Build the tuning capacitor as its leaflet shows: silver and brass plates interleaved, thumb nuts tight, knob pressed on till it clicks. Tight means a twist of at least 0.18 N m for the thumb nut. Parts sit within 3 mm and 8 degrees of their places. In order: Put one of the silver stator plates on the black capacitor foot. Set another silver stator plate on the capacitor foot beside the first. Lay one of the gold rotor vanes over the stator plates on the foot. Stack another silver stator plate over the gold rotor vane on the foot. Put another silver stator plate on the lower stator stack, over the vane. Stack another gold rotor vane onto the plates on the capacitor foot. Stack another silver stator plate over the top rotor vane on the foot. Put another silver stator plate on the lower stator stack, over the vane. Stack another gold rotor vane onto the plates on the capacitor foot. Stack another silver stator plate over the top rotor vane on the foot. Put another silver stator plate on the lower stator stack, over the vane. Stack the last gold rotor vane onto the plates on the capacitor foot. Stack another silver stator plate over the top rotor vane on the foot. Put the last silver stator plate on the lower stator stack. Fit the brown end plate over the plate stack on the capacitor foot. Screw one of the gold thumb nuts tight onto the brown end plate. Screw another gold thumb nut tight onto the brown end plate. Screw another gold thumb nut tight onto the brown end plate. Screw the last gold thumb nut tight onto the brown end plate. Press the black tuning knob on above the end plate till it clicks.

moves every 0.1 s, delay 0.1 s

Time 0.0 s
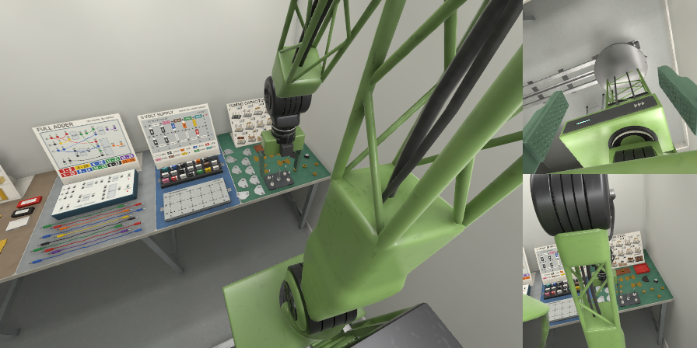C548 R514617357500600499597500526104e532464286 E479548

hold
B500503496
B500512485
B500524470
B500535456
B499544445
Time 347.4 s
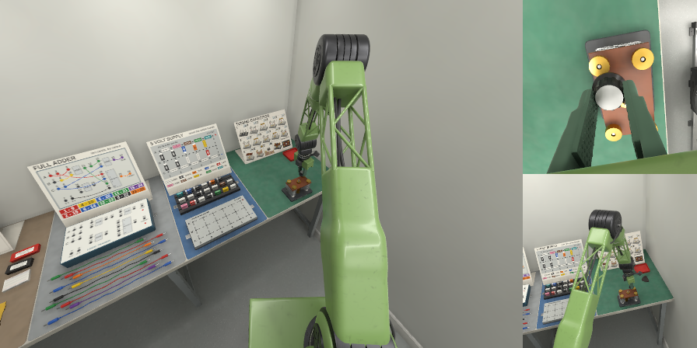C544 R560703460509599506556500417028e552537401 E499544

R495506492
hold
R500500500
hold
hold
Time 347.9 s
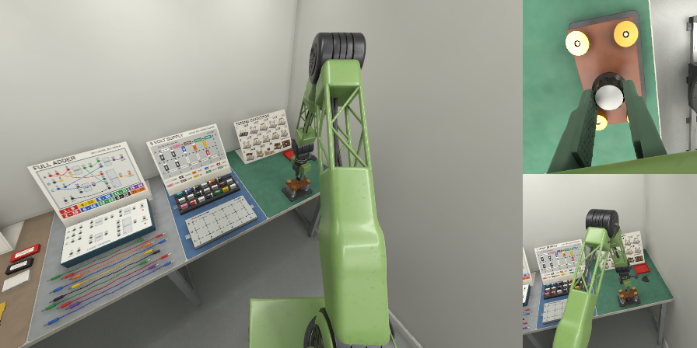C544 R555705452508599506555500417028e549536401 E499544

hold
R500501500
R500504500
R500505500
R500505500500500501500
R500505500
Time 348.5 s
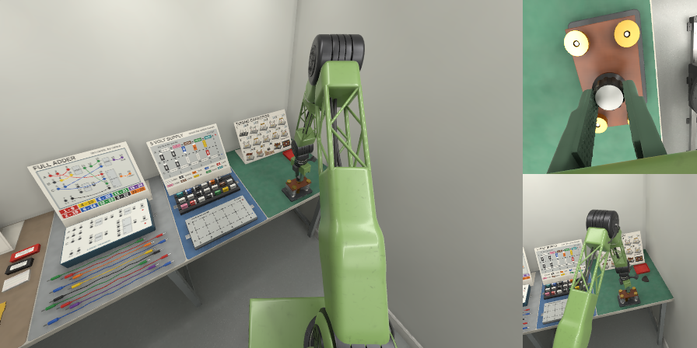C544 R555706452508600506556500417028e549537401 E499544

R500506500
R500507500
R500506500
R500505500
R500506500
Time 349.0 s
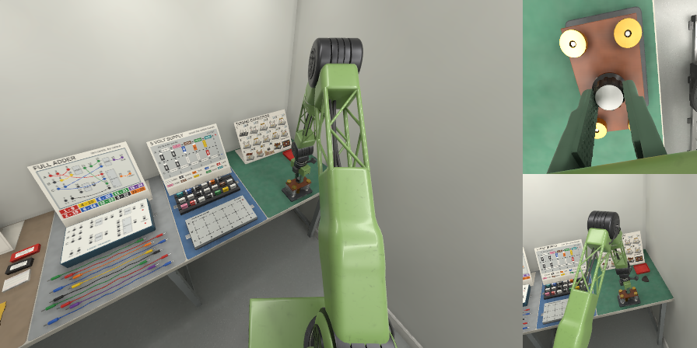C544 R555709453508600506555500417028e550540403 E499544

R500508500
R500510500
R500512500
R500515500
R501516500
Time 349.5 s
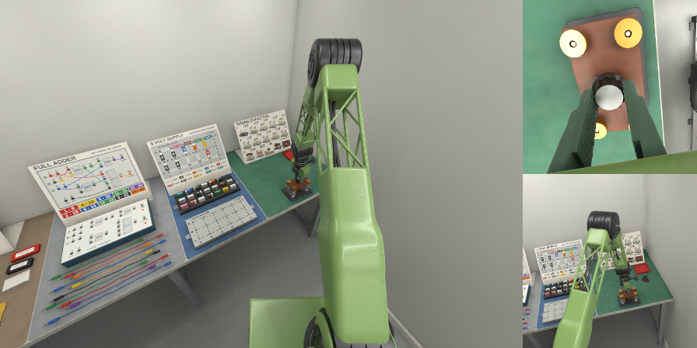C544 R555709453508599506556501417028e550540404 E499544

R500501501500500500500
hold
hold
hold
hold
hold
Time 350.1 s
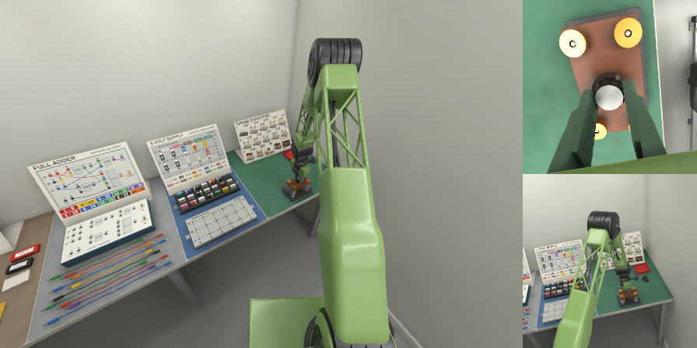C544 R555709453508599506556500417028e549540403 E499544

R501500500499500501500
R501499500
hold
hold
R500500500
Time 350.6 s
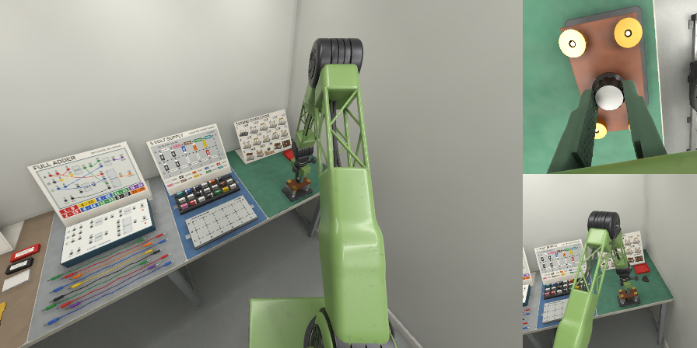C544 R555709452507600505555500417028e550540403 E499544

hold
hold
hold
R500500500
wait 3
R500500500500500500511
hold
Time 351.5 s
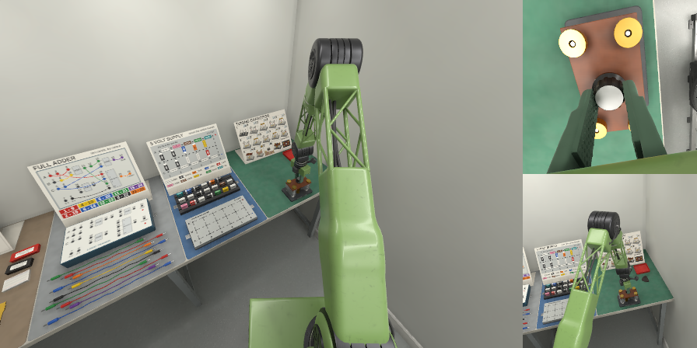C544 R555709452507600505556500417028e550540403 E499544

hold
hold
hold
hold
R501490500
R502479501500500500530
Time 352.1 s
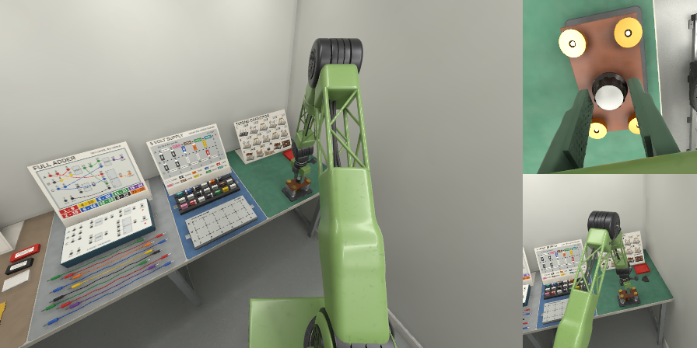C544 R555709452507600505556500417040e550540403 E499544

R501465500
R500455500
R500450500
R500452500
R500463501
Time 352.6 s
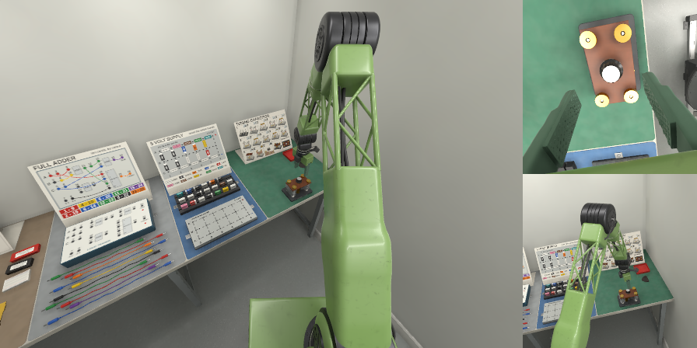C544 R555687453507600505556501417070e550526392 E499544

R500474500
R501487500
hold
hold
hold
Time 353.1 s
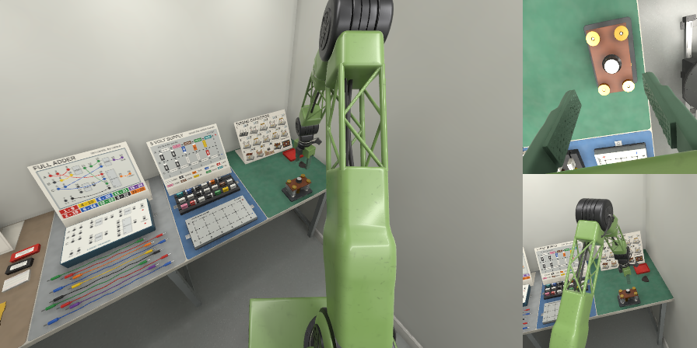C544 R556677453507600505556500417070e550518385 E499544

hold
hold
hold
hold
hold
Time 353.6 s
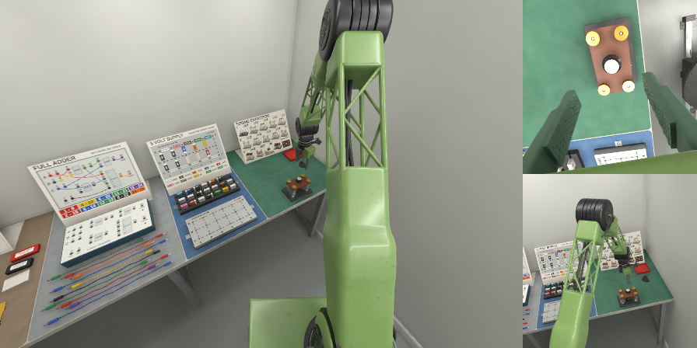C544 R556678453507600505556500417070e550518385 E499544

hold
hold
hold
hold
hold
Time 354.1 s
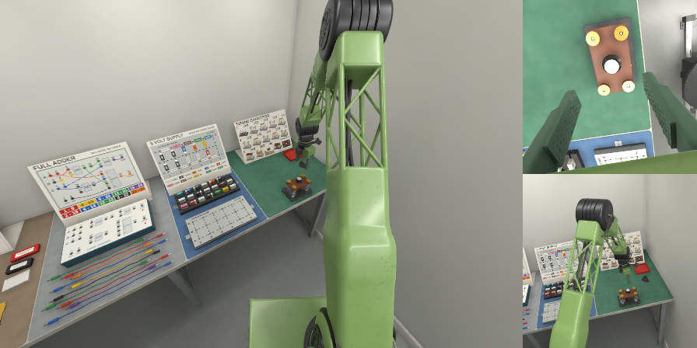C544 R556678453507600505556500417070e550518385 E499544

done
